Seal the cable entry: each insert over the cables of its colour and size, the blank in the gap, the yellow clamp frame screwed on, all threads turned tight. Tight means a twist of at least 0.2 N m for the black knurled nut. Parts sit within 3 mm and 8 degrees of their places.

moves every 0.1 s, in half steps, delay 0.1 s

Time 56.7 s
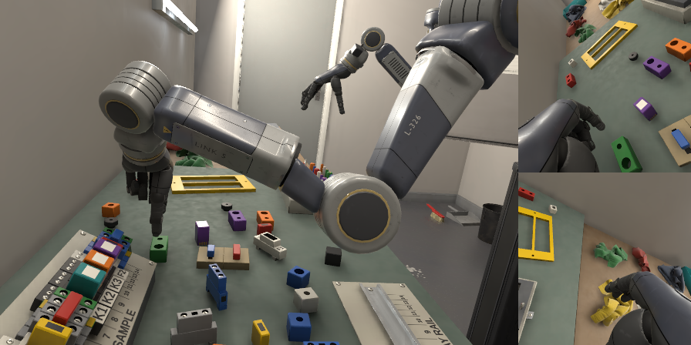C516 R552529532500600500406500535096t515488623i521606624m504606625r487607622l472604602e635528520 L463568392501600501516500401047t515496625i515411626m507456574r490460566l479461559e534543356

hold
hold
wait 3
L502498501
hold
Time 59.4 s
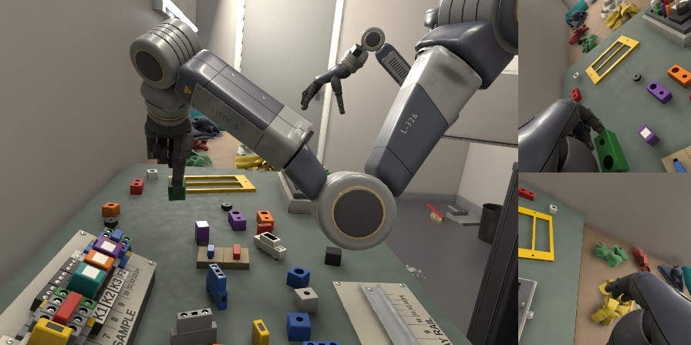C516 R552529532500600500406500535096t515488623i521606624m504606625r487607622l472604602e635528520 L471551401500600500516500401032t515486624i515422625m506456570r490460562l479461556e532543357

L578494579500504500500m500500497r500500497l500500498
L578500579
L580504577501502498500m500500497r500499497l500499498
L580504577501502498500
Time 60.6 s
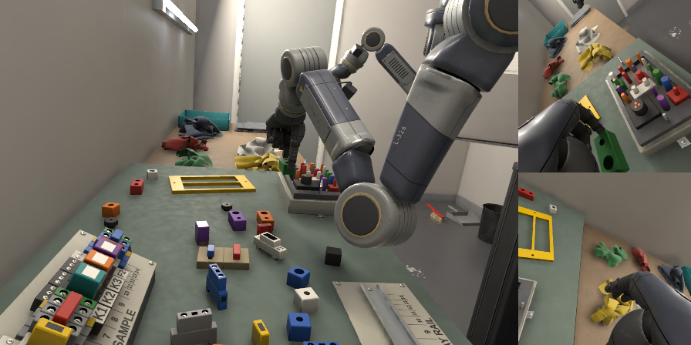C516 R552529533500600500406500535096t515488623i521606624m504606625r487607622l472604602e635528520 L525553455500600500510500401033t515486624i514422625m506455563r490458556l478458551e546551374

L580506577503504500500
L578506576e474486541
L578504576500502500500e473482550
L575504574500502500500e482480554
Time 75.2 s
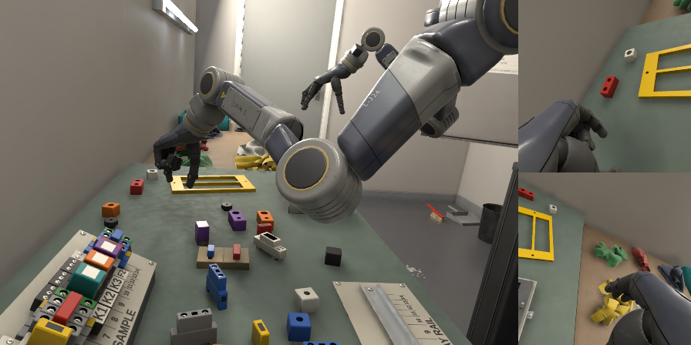C516 R552529533500600500406500535096t515488623i521606624m504606625r487607622l472604602e635528520 L456566440500600500588500453026t515481624i515424625m507457574r490460566l479461560e520534364

L400510463502468501500
L402510464500470503500
L417508470500476503500
L440504477500480503500
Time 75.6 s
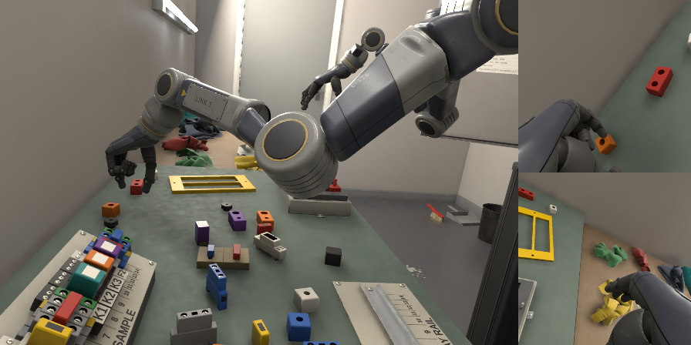C516 R552529533500600500406500535096t515488623i521606624m504606625r487607622l472604602e635528520 L436568433501600500596499472026t515481624i515424625m507457574r490460566l479461560e514529368

L468502486
hold
hold
L504498498500500500500
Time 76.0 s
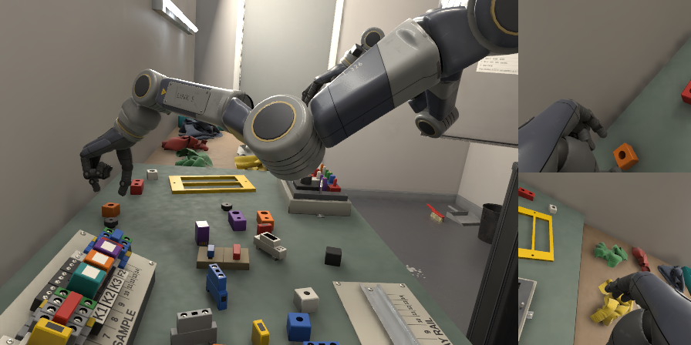C516 R552529533500600500406500535096t515488623i521606624m504606625r487607622l472604602e635528520 L427569431500600500598500480026t515481624i515424625m507457574r490460566l479461560e511525371

hold
L501502498500498500500t500498500i500502500
L503514502500494500500t501495500i501505500
L506528505500492500500t500498500i500503500
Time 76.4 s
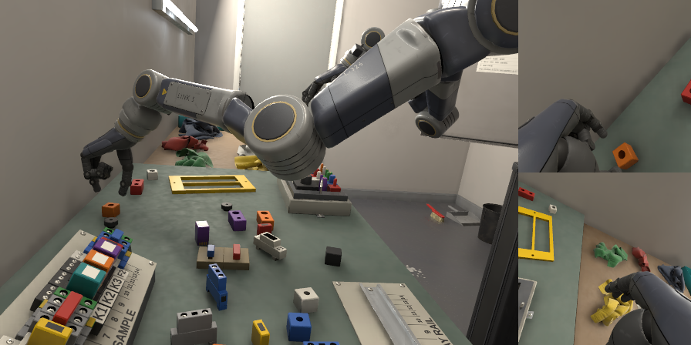C516 R552529533500600500406500535096t515488623i521606624m504606625r487607622l472604602e635528520 L427570431500600500598500482025t515481624i515425625m507457574r490460566l479461560e511525371

L506532505500494500500t500496500i500504500
L503530502t501491498i501509498m500500497r500500497l500500498
L503526500t500497500i500504500m499500500r500499500l500499500
L502524497t500498501i500503501m500500501l500500501
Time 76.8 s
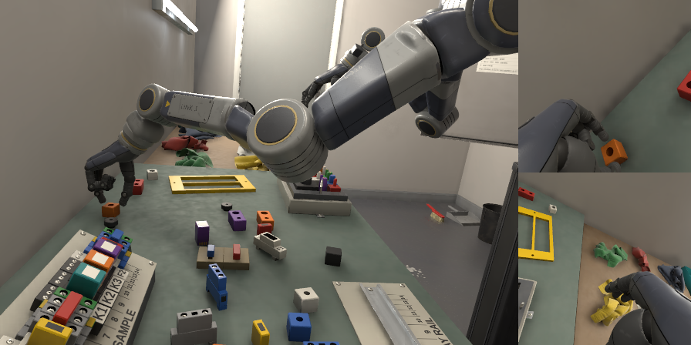C516 R552529533500600500406500535096t515488623i521606624m504606625r487607622l472604602e635528520 L428577432500600500599500485014t516474623i516433624m507457573r490460565l479461559e513527374

L502514497t499500501i499496501r500500502l500500501
Lt500495499i500506499m500499500r499500500
Lt500491498i501510498m500500497r500500497l500500498
L503494500t500501500i500499500m499500500r500500499l501500500
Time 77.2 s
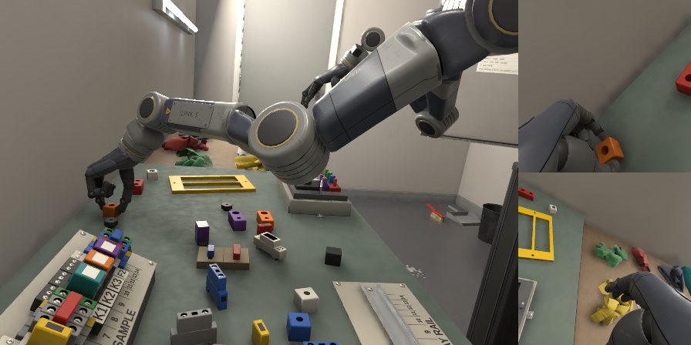C516 R552529533500600500406500535096t515488623i521606624m504606625r487607622l472604602e635528520 L428579432500600500599500485012t515472624i515434625m506456573r490460565l479461559e513527374

L504468501t500494499i501505499e492488494
L510444503500502500500t501485496i502513496m500500498r500500498l500500498
L541446516500514500500t502479494i503520494l500500497
L574462531500528500500r500500497
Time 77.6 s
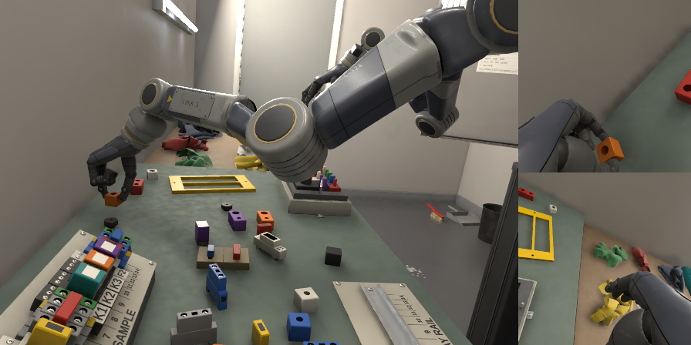C516 R552529533500600500406500535096t515488623i521606624m504606625r487607622l472604602e635528520 L432570434500600500598500481011t515471624i516434625m506457571r490460563l479461557e513527371

L596476539500536500500i502520493m500500497r500500497l501499498
L602482544500538500500m500500497l501499498
L602486544500538500500m500500497r500500497l501499498e523524482
L602486544500540500500m500500497r500500497l500500498
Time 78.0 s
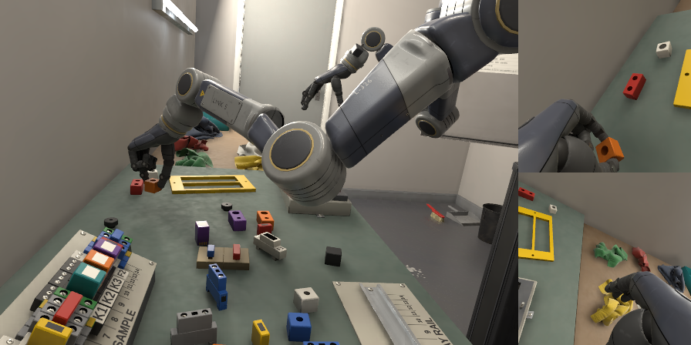C516 R552529533500600500406500535096t515488623i521606624m504606625r487607622l472604602e635528520 L451566442499600500591501458010t515471624i515434625m506457568r490460561l479460555e518533368

L602486544500540497500
L602486544500538497500t502480494i503519494m500500497r500499498l500500498
L602486544500538500500
L602486544500538500500
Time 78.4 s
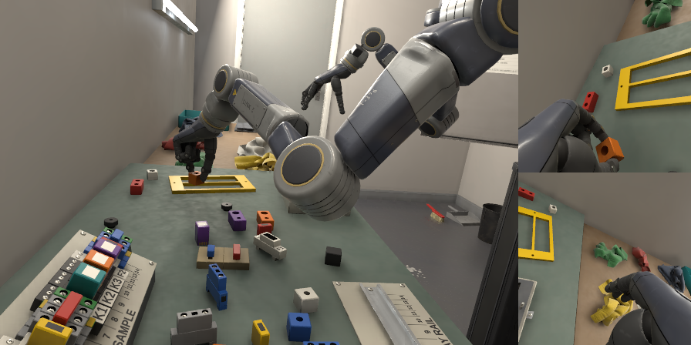C516 R552529533500600500406500535096t515488623i521606624m504606625r487607622l472604602e635528520 L473563451499600500575501433010t515471624i515434625m506457565r490459558l479460553e523537366

L602486544501538498500m500499498r499499499l500499499e502502507
L602486544500538497500
L600484543500538500500
L600484543500538500500m500499500r500499499l500499499
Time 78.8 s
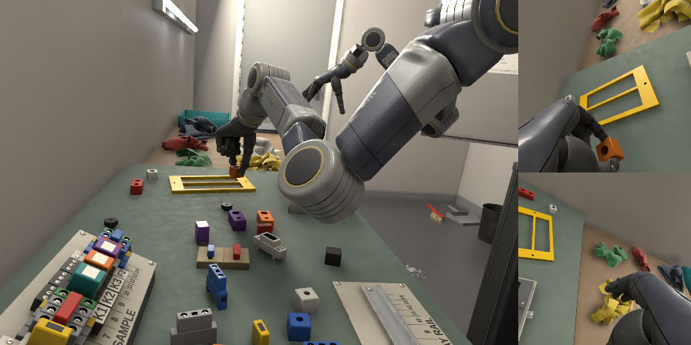C516 R552529533500600500406500535096t515488623i521606624m504606625r487607622l472604602e635528520 L498560462499600500549501413011t515470624i515434625m506456563r490458557l478459552e524538368

L600486543501538498500
L600486543501538498500
L600486543500538500500e486486535
L596486539500536500500e484484538
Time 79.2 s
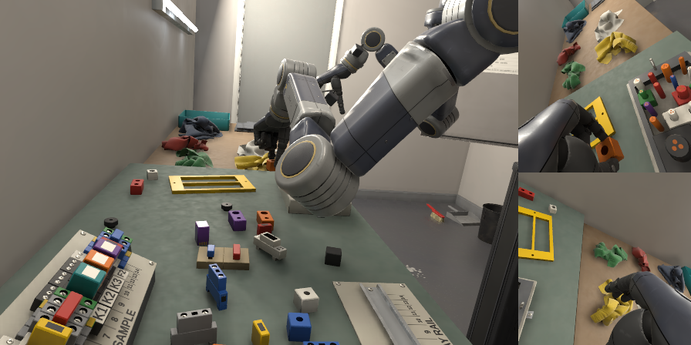C516 R552529533500600500406500535096t515488623i521606624m504606625r487607622l472604602e635528520 L520557472499600500522500402011t515470624i515434625m506455563r490458556l478458551e523537375

L574494531501528498500
L552502521501520498500
L526502509
L508500499500502500500
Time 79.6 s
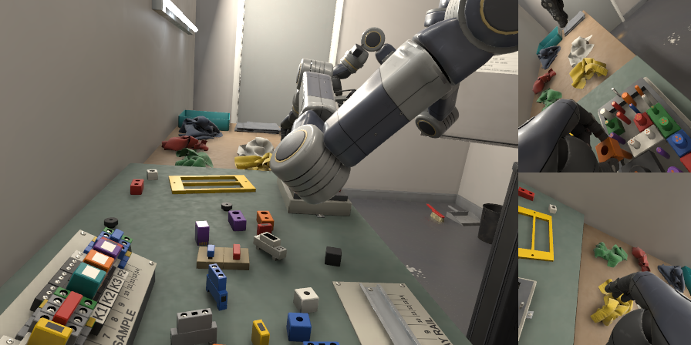C516 R552529533500600500406500535096t515488623i521606624m504606625r487607622l472604602e635528520 L532557477500600500507500400011t515470624i515434625m506455563r490458556l478458551e522536380

hold
hold
L499504502500494500500
L499510504500490500500
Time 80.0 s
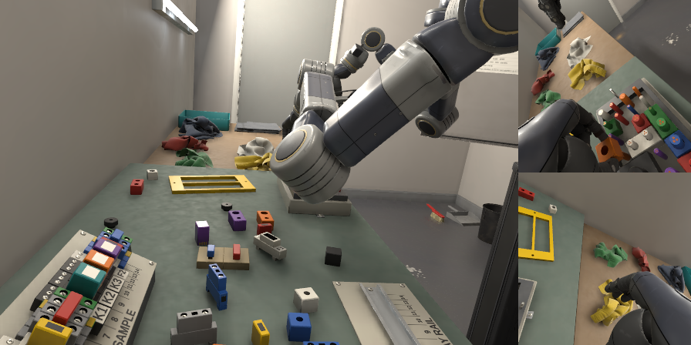C516 R552529533500600500406500535096t515488623i521606624m504606625r487607622l472604602e635528520 L532557477500600500508500400011t515470624i515434625m506455563r490458556l478458551e522536380

L500518503
L501522498t501485496i502515496
L500514497t501495499i501505499
Lt500501500i500499500
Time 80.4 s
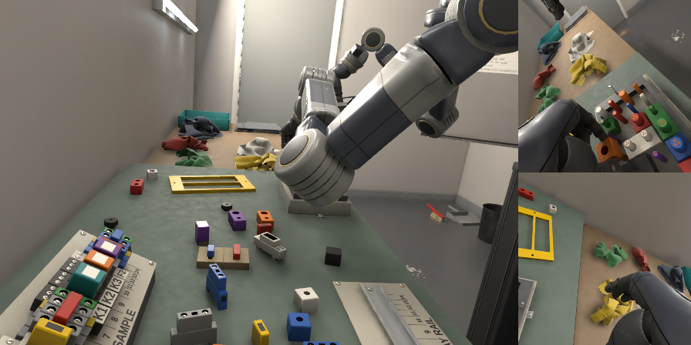C516 R552529533500600500406500535096t515488623i521606624m504606625r487607622l472604602e635528520 L532561478500600500511500401011t515470624i515434625m506455563r490458556l478458551e523537380

Lt500502500i500498500
Lt500503500i500497500
Lt500504500i500496500
Lt500506500i500496500m500501505r500500503l500502504
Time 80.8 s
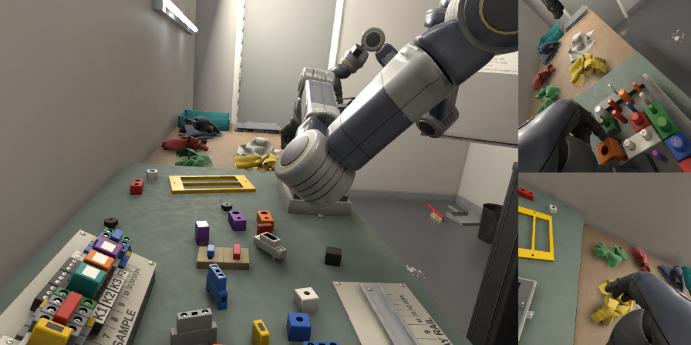C516 R552529533500600500406500535096t515488623i521606624m504606625r487607622l472604602e635528520 L532561478500600500511500401016t515473624i515431625m506455563r490458556l478458551e524537380

Li500498500m500501506r500501504l500501503
Lm500500506r500500505l501502506
Lm500500506r500500504l500500503
Lm500501505r500500504l500500503
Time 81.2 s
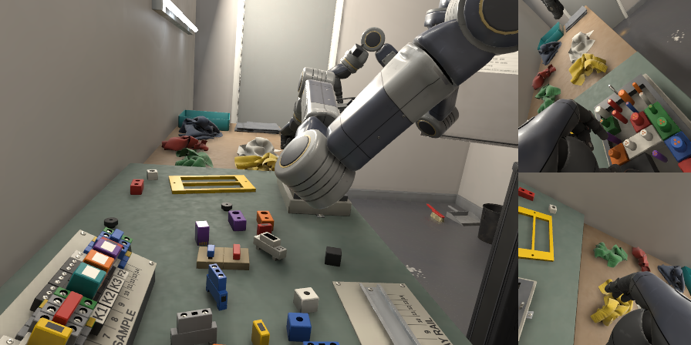C516 R552529533500600500406500535096t515488623i521606624m504606625r487607622l472604602e635528520 L532561478500600500511500401022t515479624i515428625m506456570r490458561l478460556e524537380

Lr500500502l500500502
Lm500500502r500500502
hold
Ll501500501
L500498493t500503500i500497500r500501501
L501486478500504500500
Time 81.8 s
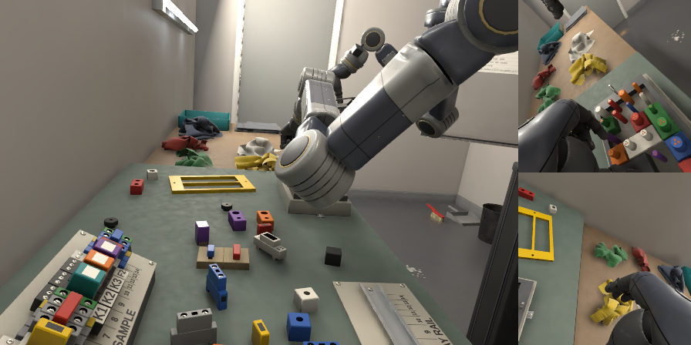C516 R552529533500600500406500535096t515488623i521606624m504606625r487607622l472604602e635528520 L532561478500600500511500401022t515479624i515428625m506456574r490458564l478460558e524538380

L500478460500512500500r500501501l500501501
L497484430500522500500r500501501
L495496406500528500500e518514419
L493500395500532500500e526514412
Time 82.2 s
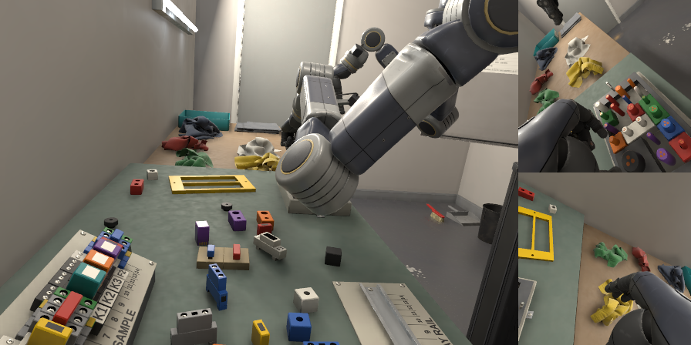C516 R552529533500600500406500535096t515488623i521606624m504606625r487607622l472604602e635528520 L531558470500600500502500400026t515481624i515425625m506456574r490459565l479461559e524539373

L495502394500534500500e534514418
L496502395498534499500e538512423
L496502395498534499500e538506429
L495502394498534499500
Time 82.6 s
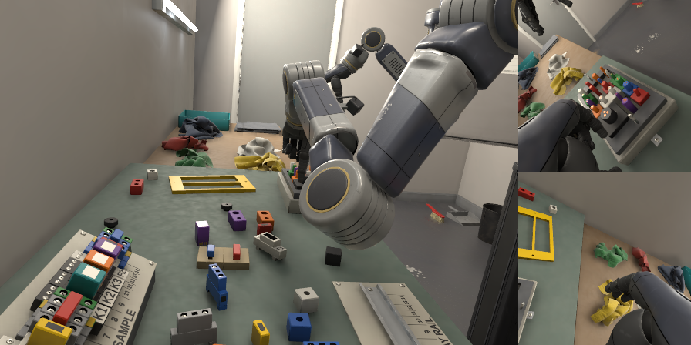C516 R552529533500600500406500535096t515488623i521606624m504606625r487607622l472604602e635528520 L529558445500600501475501403026t515481624i515425625m506456574r490460566l478461560e534542351

L495504394498534499500
L495504394497534500500
L495502394497534500500
L495502394498534499500
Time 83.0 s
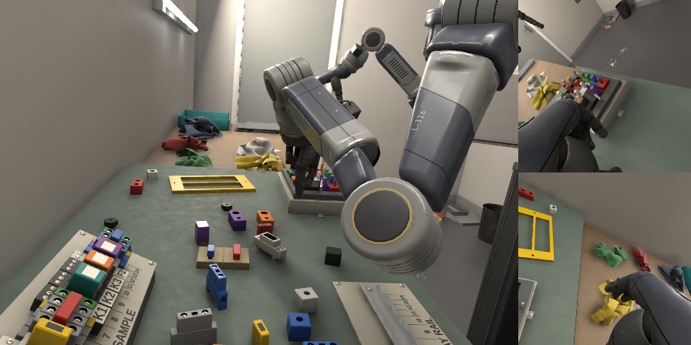C516 R552529533500600500406500535096t515488623i521606624m504606625r487607622l472604602e635528520 L528559422499600501452500412026t515481624i515425625m506456574r490460566l478461560e543542338

L495504394498532499500e518468433
L495504394498532499500e503440412
L493502392497534500500e500428413
L493502392497534500500e503420420
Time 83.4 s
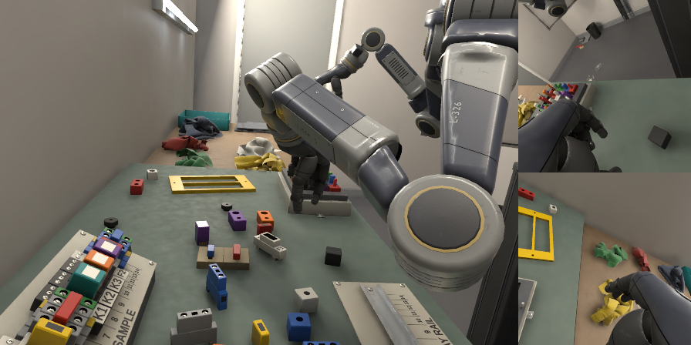C516 R552529533500600500406500535096t515488623i521606624m504606625r487607622l472604602e635528520 L526560403500600501434501425026t515481624i515425625m506456574r490460566l478461560e546536326

L496502395498532499500e504408421
L495502396498532499500e506404429
L494504398498534499500e508410443
L495514406500534500500e506420459
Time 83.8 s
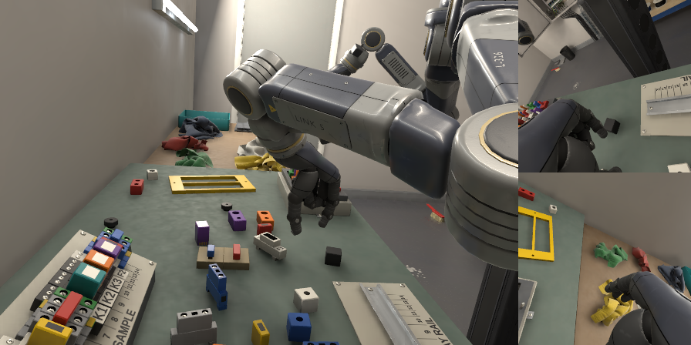C516 R552529532500600500406500535096t515488623i521606624m504606625r487607622l472604602e635528520 L525560379500600501417500443026t515481624i515425625m506456574r490460566l478461560e548517309

L497526420500532500500e498432473
L499540452500528500500e489466492
L500544480500522500500e484496505
L501530496499512502500e488504506
